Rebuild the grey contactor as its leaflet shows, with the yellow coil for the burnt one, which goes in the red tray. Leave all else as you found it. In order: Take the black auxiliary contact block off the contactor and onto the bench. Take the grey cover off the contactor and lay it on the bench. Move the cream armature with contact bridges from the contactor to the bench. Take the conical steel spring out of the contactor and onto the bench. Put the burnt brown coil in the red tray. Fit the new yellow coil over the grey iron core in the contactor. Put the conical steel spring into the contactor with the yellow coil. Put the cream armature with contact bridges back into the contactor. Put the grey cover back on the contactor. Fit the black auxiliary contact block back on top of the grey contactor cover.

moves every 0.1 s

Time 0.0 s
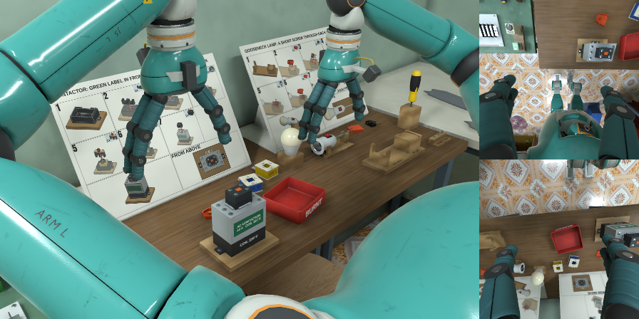C529 R546589442500600500421500438126t500425646i512574647m488574647e611565451 L479575387500600499579500561126t500575645i512426647m488426647e437550336

hold
B500501505
B501505517
B501509532
B502514546
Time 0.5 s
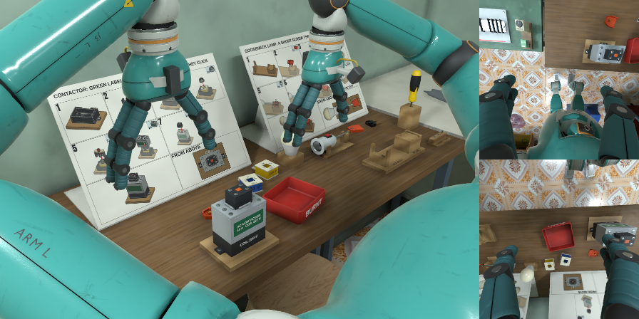C529 R535589439500600500426500433126t500425646i512574647m488574647e603565452 L472575380500600499575500567126t500575645i512426647m488426647e435550329

B502517558
B502519565
B502520568
B502519567
B502517561
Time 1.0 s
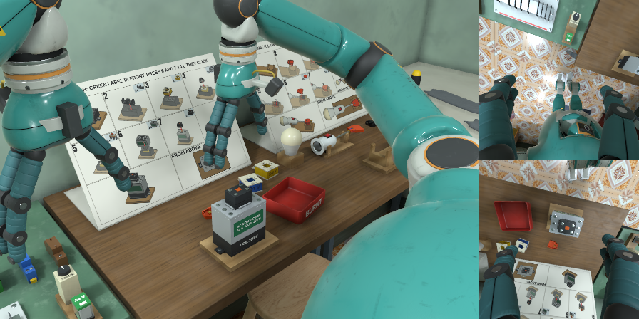C529 R497589422501600500445501417126t500425646i512574647m488574647e560565452 L451575348501600500556500583126t500575645i512426647m488426647e428550291

B502515552
B501511539
B501507524
B500502509
hold
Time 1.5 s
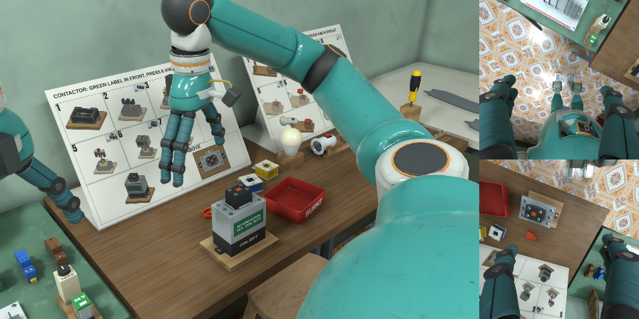C529 R483589412500600501454501411126t500425646i512574647m488574647e539565447 L445575334501600500547500588126t500575645i512426647m488426647e428550271

hold
hold
hold
R508503502500504500500t500505500i500495500m500495500e513496502
R518507506500510500500t500512500i500488500m500488500e529488503
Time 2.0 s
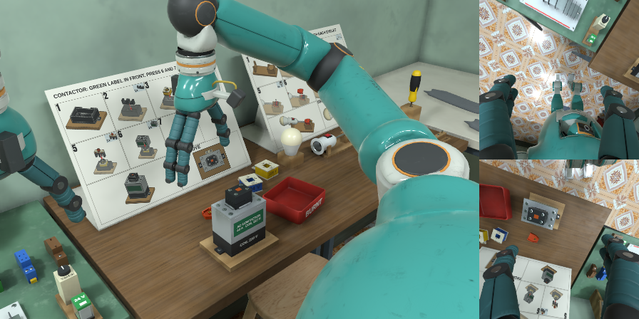C529 R486590413500600501449501414126t500428646i512571647m488571647e542564448 L445575335501600499547500588126t500575645i512426647m488426647e428550271

R530514510500517500500e547485503
R537521512500522500500t500510499i500489499m500489499e555489501
R528522508499520500500t500507500i500489500m500489500
R513519504499514500500t500506500i500489500m500489500
R503511501500508500500t500505500i500488500m500488500
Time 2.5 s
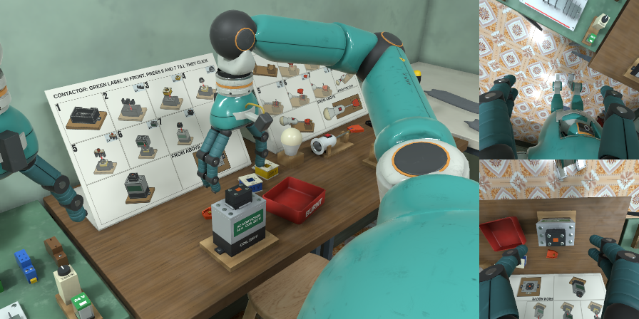C529 R499600417500600500425500434094t500442646i512553647m488553647e563560448 L445575335501600500547500588126t500575645i512426647m488426647e428550271

R500504501t500506500i500489500m500489500
R500500500t500507500i500489500m500489500
Rt500508500i500488500m500488500
Rt500509500i500495500m500495500
Rt500509500i500495500m500495500
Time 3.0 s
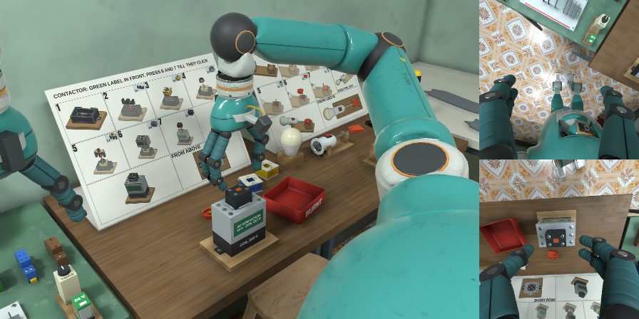C529 R499601417500600500424500435069t500452646i512539647m488539647e564560448 L445575335501600499547500588126t500575645i512426647m488426647e428550271

Rt500509500i500497500m500497500
Rt500509500
Rt500501500i500495500m500495500
Rt500508499i500491499m500491499
R500504501t500502500i500498500m500498500
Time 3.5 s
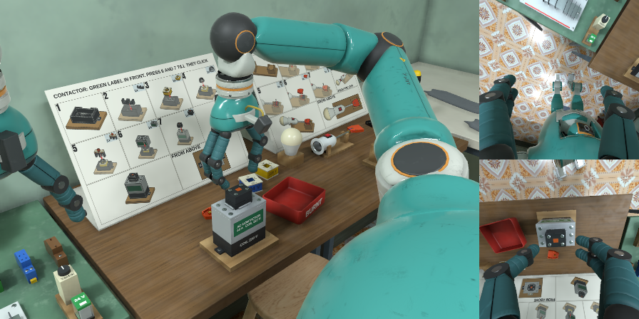C529 R499601417500600500424500435053t500462646i512532646m488532646e564560448 L445575335501600499547500588126t500575645i512426647m488426647e428550271

R501510502i500502500m500502500
R502517503
R502523503
R501522502500499500500i500502500m500502500
R501516500
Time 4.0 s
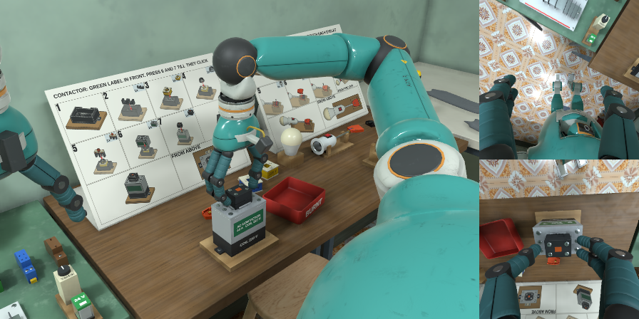C529 R500611418500600500424500435056t500463646i512535647m488535647e566562448 L445575335501600499547500588126t500575645i512426647m488426647e428550271

R500509500
hold
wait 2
Rt500509500i500492500m500492500
Rt500512500i500488500m500488500
Rt500512500i500488500m500488500
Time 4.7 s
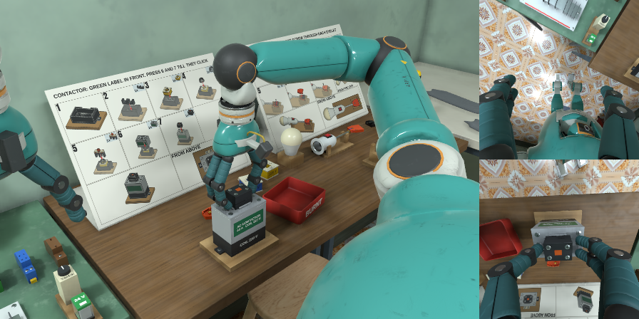C529 R500612418500600500424500435045t500469646i512531647m488531647e567562448 L445575335501600499547500588126t500575645i512426647m488426647e428550271

Rt500504499i500497499m500497499
Rt500509497i500495498m500495498
Rt500516494i500490497m500490497
Rt500520493i500486496m500486496
Rt500521492i500485496m500486496
R500497499t500523492i500484496m500484496
R500492499
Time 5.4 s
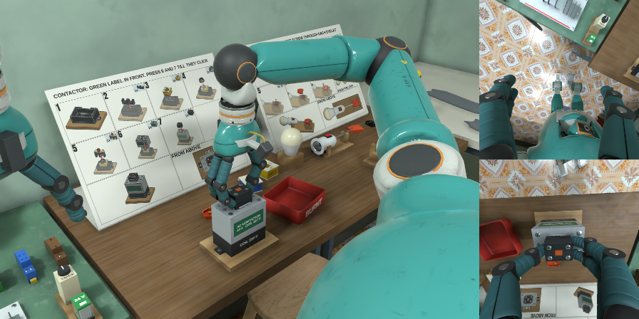C529 R500612418500600500424500435034t500473645i512525646m488525646e567562448 L445575335501600499547500588126t500575645i512426647m488426647e428550271

R497486499i500484495
R493482497t500521492i500483495m500483495
R480485493
R462496486t500520493i500484495m500484495
R449506482e438512498
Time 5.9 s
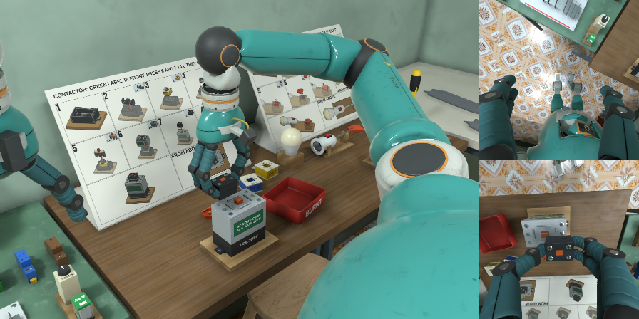C529 R490605415500600500424500434034t500474645i512526646m488526646e554564449 L445575335501600499547500588126t500575645i512426647m488426647e428550271

R445513480e438513493
R447522480e444515489
R452533482t500519494
R462542486
R475550491
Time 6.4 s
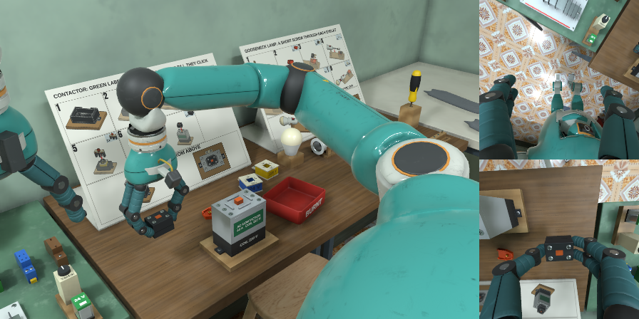C529 R463620405501600500424501435034t500474645i512526646m488525646e525574443 L445575335501600499547500588126t500575645i512426647m488426647e428550271

R486548495m500485496
R495536499
R499523500
R500514500
R500508500
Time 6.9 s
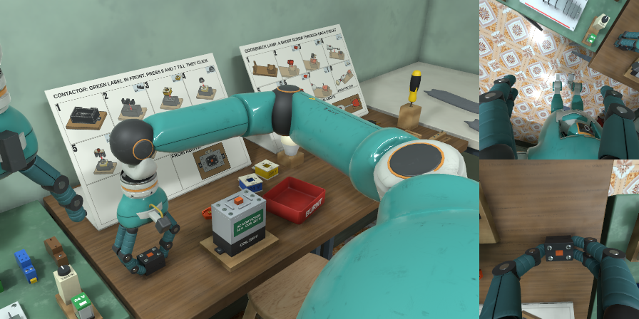C529 R459637403500600500424500435034t500474645i512526646m488525646e522583442 L445575335501600499547500588126t500575645i512426647m488426647e428550271

hold
hold
Rt500510497i500492498m500492498
R501500501t500500499i500499500m500499500
Rt500498500i500501500m500501500
R500498500t500498500i500503500m500503500
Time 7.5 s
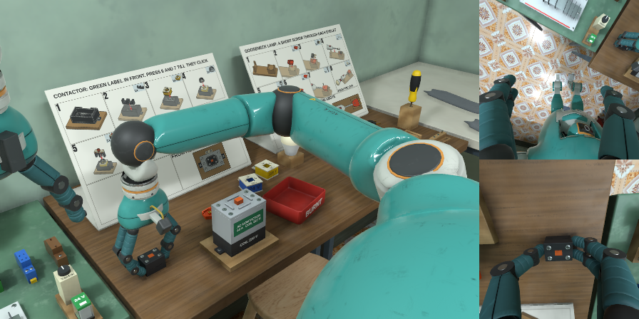C529 R460637403500600500424500435038t500471645i512526646m488526646e523583443 L445575335501600499547500588126t500575645i512426647m488426647e428550271

R500491500t500497500i500504500m500504500
R500481500t500493500i500509500m500508500
R503466502t500484500i500516500m500516500e502481501
R508453503t500478500i500522500m500523500e506473502
R521452507t500478500i500525500m500525500
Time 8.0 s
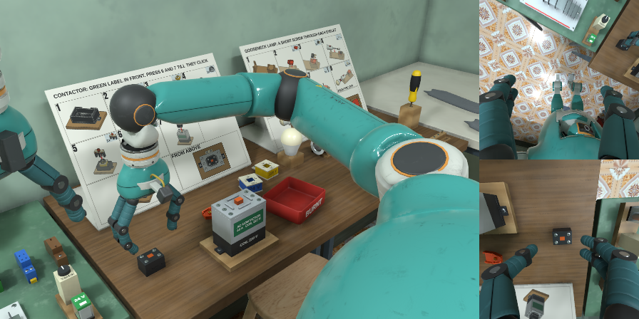C529 R462620404500600500424500434074t500454646i512545647m488545647e524575443 L445575335501600500547500588126t500575645i512426647m488426647e428550271

R534457512t500483500i500518500
R544467517t500490500m500510500
R551476519t500495500
R554486520
R553494519
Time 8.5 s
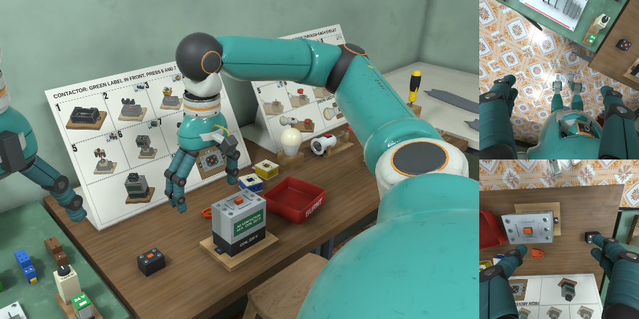C529 R489606414499600500424500434101t500441646i512559647m488559647e549565449 L445575335501600500547500588126t500575645i512426647m488426647e428550271

R543506515
R529518511
R514527506
R504530502
R501524500
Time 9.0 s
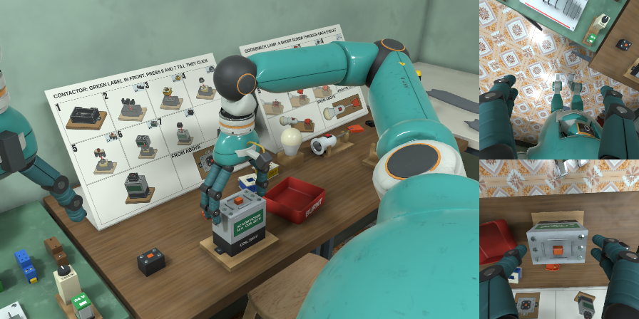C529 R500618418500600500424500434101t500440646i512559647m488559647e567563449 L445575335501600500547500588126t500575645i512426647m488426647e428550271

R500515500
R500507500
hold
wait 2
Rt500509500i500492500m500492500
Rt500513500i500488500m500489500
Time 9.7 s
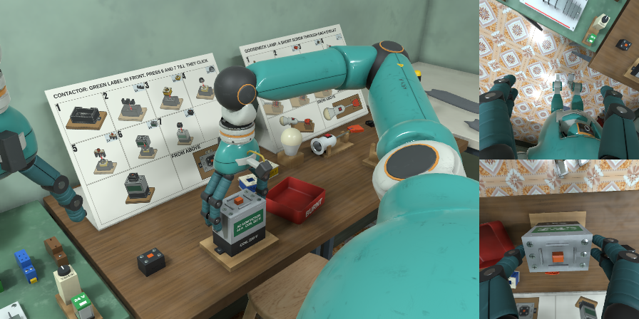C529 R500621418500600500424500435094t500444646i512555647m488556647e567564449 L445575335501600499547500588126t500575645i512426647m488426647e428550271

Ri500488500m500489500
Rt500507500i500488500m500489500
Rt500498500i500498500m500499500
Rt500508501i500492500m500493500
Rt500519500i500486500m500487500
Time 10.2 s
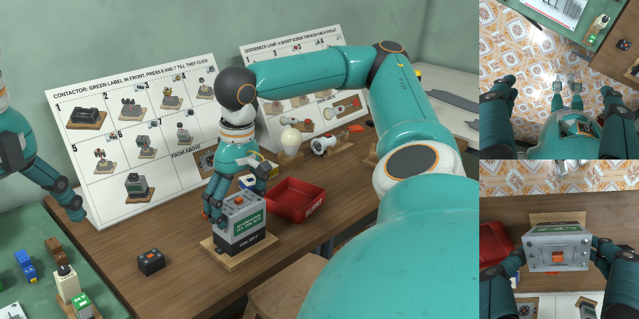C529 R500621418500600500424500435082t500448646i512548647m488548647e567564449 L445575335501600499547500588126t500575645i512426647m488426647e428550271

Rt500522499i500484499m500485499
Rt500526497i500479498m500480498
Rt500526497i500478498
R500498500
R500494500t500525497
R500485500
R499472500
R500467500
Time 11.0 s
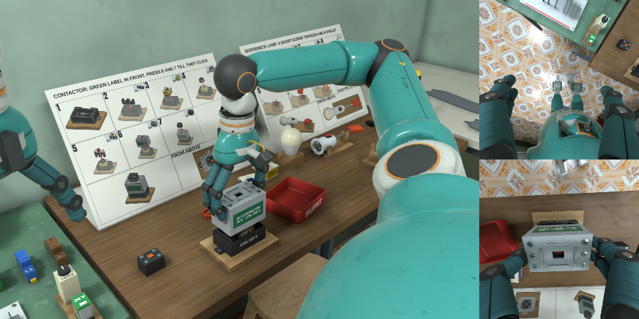C529 R500614418500600500424500435080t500450646i512547647m488547647e567563449 L445575335501600499547500588126t500575645i512426647m488426647e428550271

R500464500
R497465498e491492499
R493469494500501500500
R483479485
R471495475
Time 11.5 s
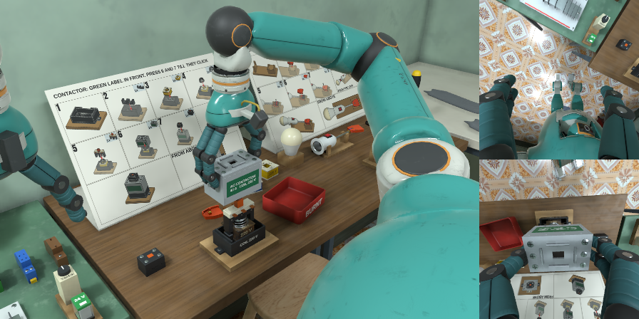C529 R496597415500600500424500435080t500450646i512547647m488547647e559560449 L445575335501600499547500588126t500575645i512426647m488426647e428550271

R462510469
R460520466
R465530469
R471540475e466517493
R480546482
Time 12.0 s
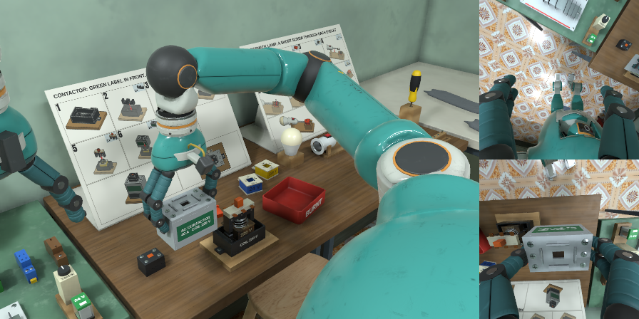C529 R477610398500600500424501435080t500450646i512547647m488547647e531569445 L445575335501600499547500588126t500575645i512426647m488426647e428550271

R488548489
R494542494
R498530498
R500518500
R501512500
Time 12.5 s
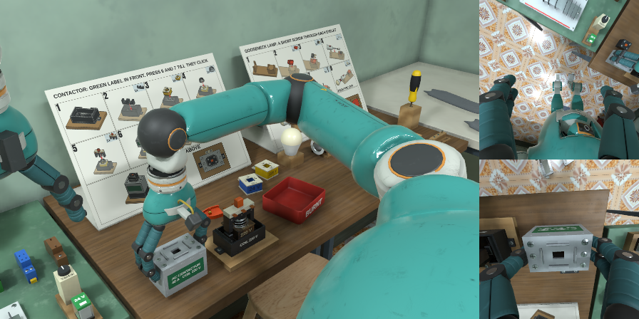C529 R473630395500600500424500435080t500450646i512547647m488547647e527578445 L445575335501600499547500588126t500575645i512426647m488426647e428550271

R500507500
R500503500
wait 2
R500501500t500513500i500489500m500490500
R500500500t500500501i500500501m500500501
Rt500499500i500502500m500502500
R500498500t500498500i500503500m500503500
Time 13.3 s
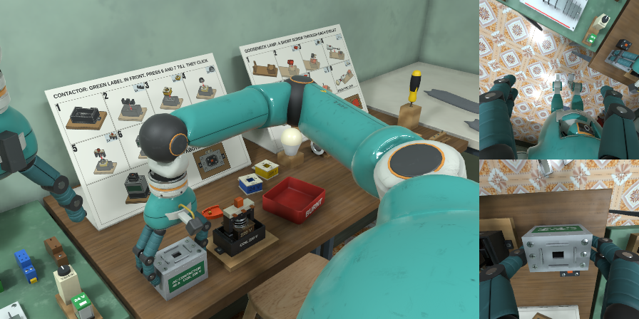C529 R473631395500600500424500435084t500448646i512549647m488549647e528579445 L445575335501600499547500588126t500575645i512426647m488426647e428550271

R500492500t500497500i500503500m500503500
R500483501t500493500i500507500m500507500
R501471501t500492500i500509500m500509500
R503461503
R513458511t500498500e514477503
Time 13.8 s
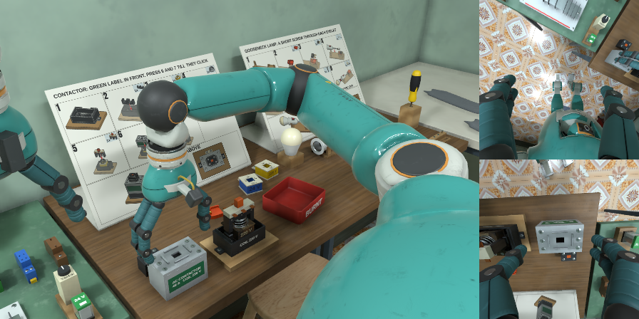C529 R474616396500600500424500435101t500440646i512558647m488558647e528573445 L445575335501600499547500588126t500575645i512426647m488426647e428550271

R523461520e530476507
R532470528
R538479533
R540490534
R537499532
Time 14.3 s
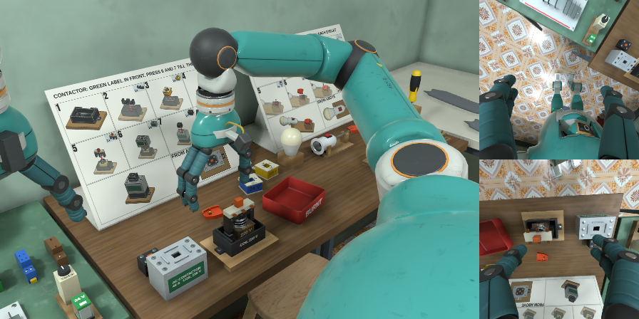C529 R493605413499600500424500435101t500440646i512559647m488559647e553564449 L445575335501600500547500588126t500575645i512426647m488426647e428550271

R527512524
R516523514
R507528506
R502527502
R500520500
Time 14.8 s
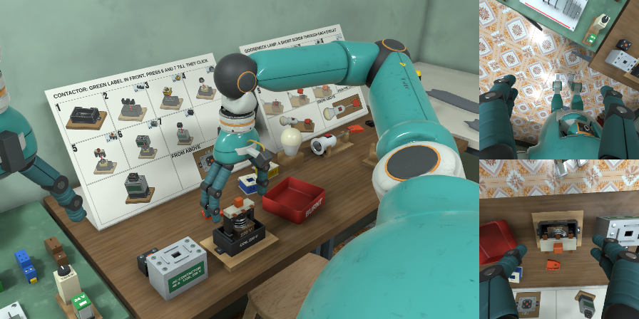C529 R500617418500600500424500435101t500440646i512559647m488559647e567563449 L445575335501600500547500588126t500575645i512426647m488426647e428550271

R500513500
R500506500
hold
R499500500
hold
R500500500t500505500i500497500m500497500
Rt500513500i500489500m500489500
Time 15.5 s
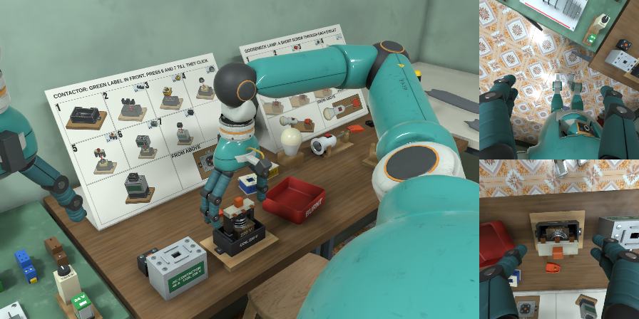C529 R499619418500600500424500435101t500441646i512558647m488558647e567564449 L445575335501600499547500588126t500575645i512426647m488426647e428550271

Ri500489500
Ri500489500m500489500
Rt500504500i500489500m500489500
Rt500503500i500489500m500489500
Rt500504500i500488500m500489500
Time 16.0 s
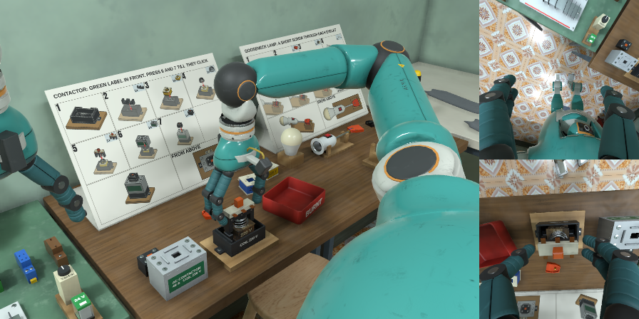C529 R500619418500600500424500435072t500453646i512542647m488542647e567564449 L445575335501600499547500588126t500575645i512426647m488426647e428550271

Rt500507500i500495500m500495500
Rt500508500i500495500m500495500
Rt500510500i500497500m500496500
Rt500502499i500496499m500496499
Rt500504499i500492499m500493499
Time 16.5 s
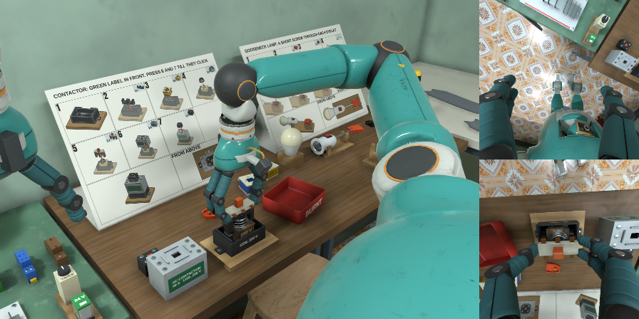C529 R500619418500600500424500435057t500461646i512536647m488535647e567564449 L445575335501600499547500588126t500575645i512426647m488426647e428550271

Rt500508498i500489498m500491498
Ri500491499
Rt500511499i500491499m500492499
hold
R500499500
R500496500
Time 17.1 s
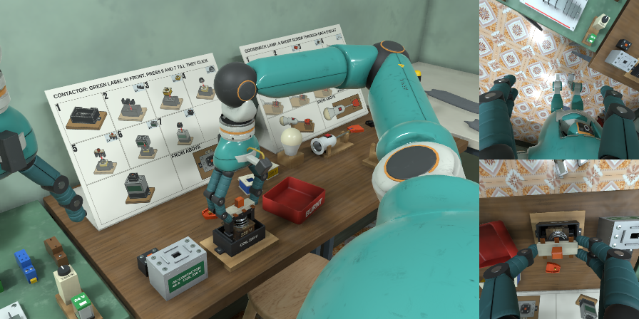C529 R500619418500600500424500435055t500461645i512533647m488533647e567564449 L445575335501600499547500588126t500575645i512426647m488426647e428550271

R500491500
R500482500
R497475501
R486481506e486498501
R474492512
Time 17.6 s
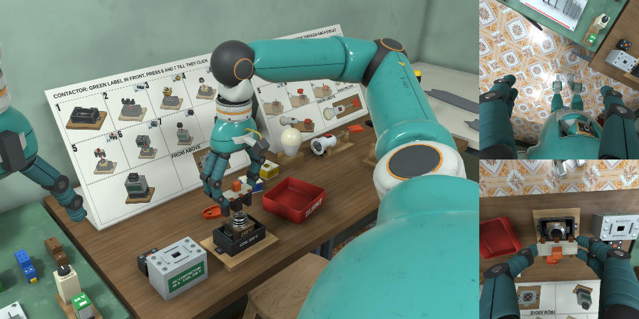C529 R497611419500600500424500435055t500461646i512533647m488533647e564563449 L445575335501600499547500588126t500575645i512426647m488426647e428550271

R461503518
R453513521
R450519523
R452523523501500500500
R458528520
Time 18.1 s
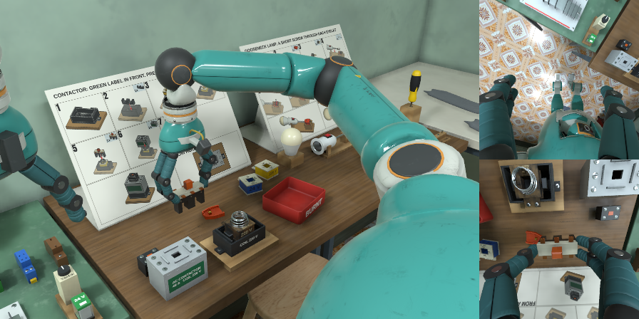C529 R472617430501600499424500435055t500461646i512533647m488533647e543572449 L445575335501600499547500588126t500575645i512426647m488426647e428550271

R465532516e473516495
R479528510e483510496
R491521504
R498514501
R501512500
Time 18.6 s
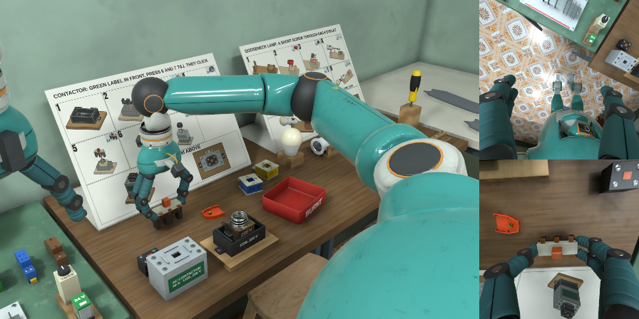C529 R462631435500600500424500435055t500461646i512533647m488533647e535578447 L445575335501600499547500588126t500575645i512426647m488426647e428550271

R500505500
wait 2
R500501500t500507499i500493499m500494499
R500500500t500502500i500498500m500498500
R500500500t500499500i500501500m500501500
R500498500t500498500i500502500m500502500
R500492500t500497500i500504500m500504500
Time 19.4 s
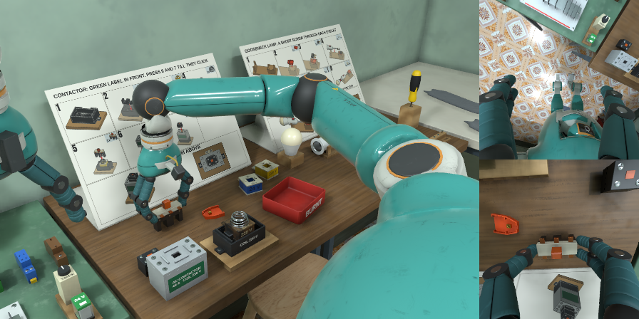C529 R462631435500600500424500435058t500459646i512534647m488534647e535579447 L445575335501600499547500588126t500575645i512426647m488426647e428550271

R500485500t500496500i500505500m500505500
R500479500t500492500i500511500m500512500
R503477499t500495500m500510500
R513480494t500498500
R524486489
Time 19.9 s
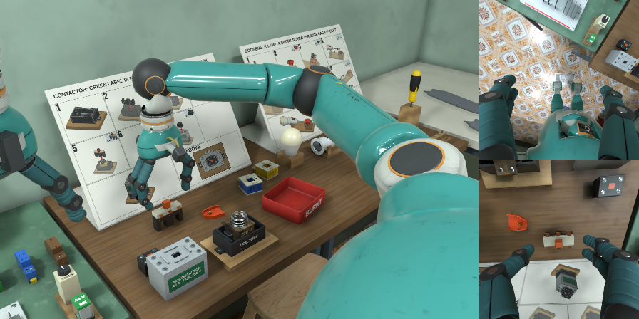C529 R464621434500600500424500435075t500452646i512545647m488545647e536574448 L445575335501600499547500588126t500575645i512426647m488426647e428550271

R537491483
R546493479
R550495477e542485503
R549497477e542482500
R544500480
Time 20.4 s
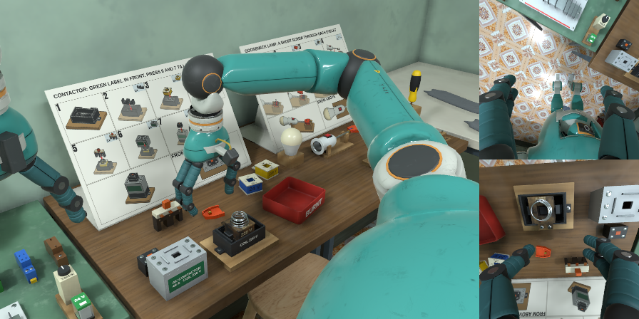C529 R489618423500600501424500435076t500453646i512546647m488546647e557567450 L445575335501600499547500588126t500575645i512426647m488426647e428550271

R536503483
R522510490
R509515496
R502514499
R501511500
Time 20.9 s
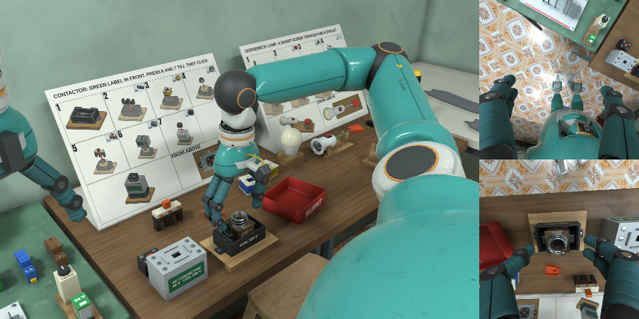C529 R499623418500600500424500435076t500453646i512546647m488546647e567565449 L445575335501600499547500588126t500575645i512426647m488426647e428550271

R500506500
hold
hold
Rt500504500i500496500m500496500
Rt500512500i500488500m500488500
hold
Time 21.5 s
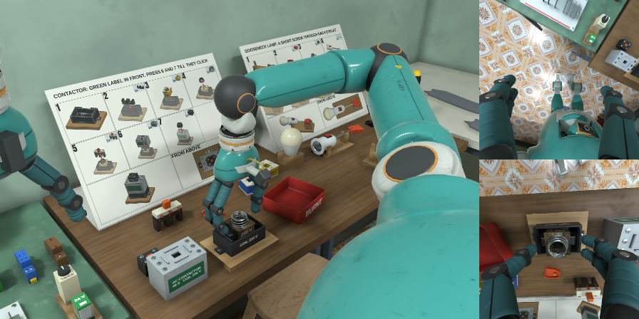C529 R499624418500600500424500435063t500459646i512540647m488540647e567565449 L445575335501600499547500588126t500575645i512426647m488426647e428550271

Rt500512500i500488500m500488500
Rt500512500i500488500m500488500
Rt500512500i500488500m500488500
Rt500512500i500487500m500487500
Rt500513500i500487500m500487500
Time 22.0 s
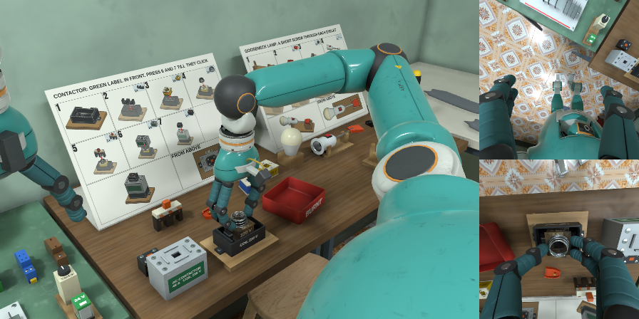C529 R499624418500600500424500435030t500476646i512523647m488523647e567565449 L445575335501600499547500588126t500575645i512426647m488426647e428550271

Rt500502499i500499499m500499499
Rt500503498i500500499m500500499
Rt500505497i500499498m500500498
hold
Rt500507498i500495499m500496499
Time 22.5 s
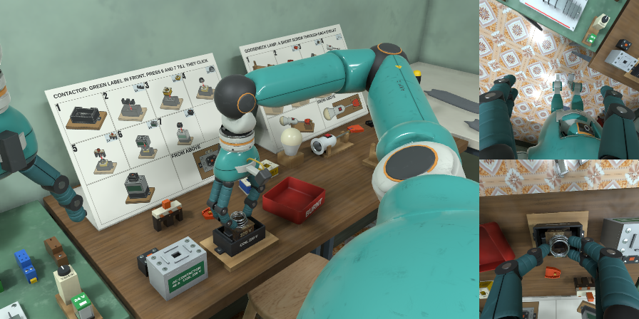C529 R500624418500600500424500435026t500478645i512521646m488520646e567565449 L445575335501600499547500588126t500575645i512426647m488426647e428550271

R500496500
R499491500
R496484501
R489481502i500494499
R475488505
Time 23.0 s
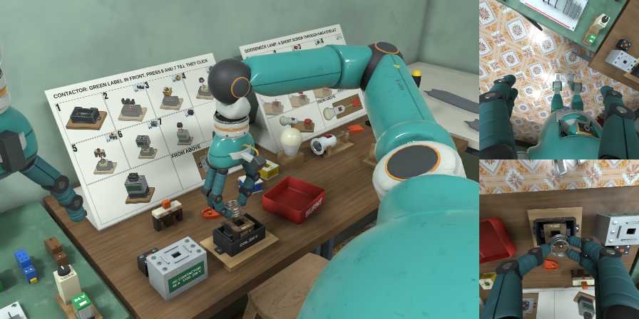C529 R496617419500600500424500435025t500479645i512522647m488520646e564565449 L445575335501600499547500588126t500575645i512426647m488426647e428550271

R461500507
R453514509
R453524510e460517499
R464534507
R476538505
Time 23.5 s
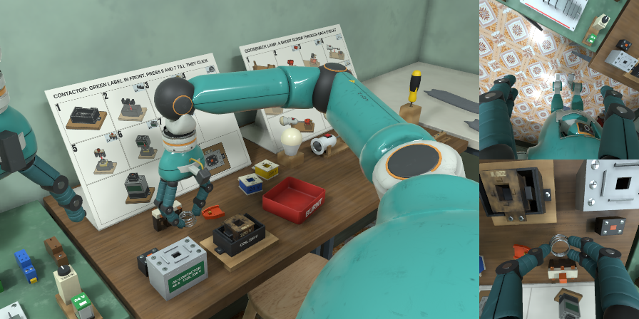C529 R473629423501600500424500435025t500479645i512521647m488520646e543574449 L445575335501600499547500588126t500575645i512426647m488426647e428550271

R488532503
R496522501
R500514500
R501510500
R500505500
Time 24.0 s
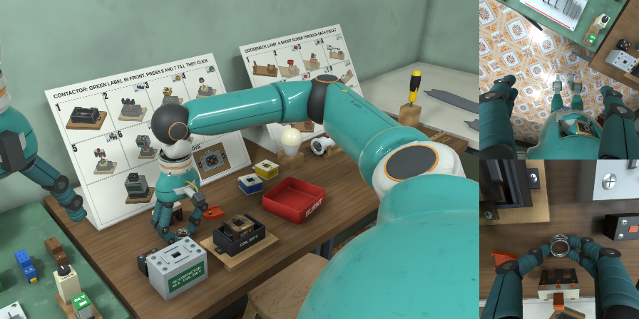C529 R471638424500600500424500435025t500478645i512521647m488519646e541580449 L445575335501600500547500588126t500575645i512426647m488426647e428550271

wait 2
Rt500503499i500497499m500499500
R500500500t500501500i500500501m500500501
R500499500t500499500i500502500m500502500
R500498500t500497500i500503500m500503500
R500491500t500496500i500504500m500504500
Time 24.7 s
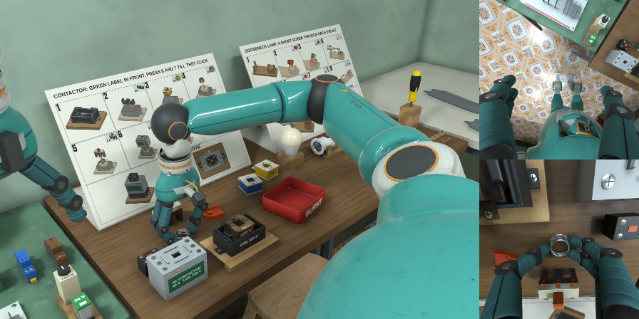C529 R471638423500600500424500435029t500476645i512523647m488521646e541580449 L445575335501600499547500588126t500575645i512426647m488426647e428550271

R501481500t500492500i500508500m500509500
R508469498t500493500i500508500m500509500
R518462496t500494500
R534467493500499500500
R547480491
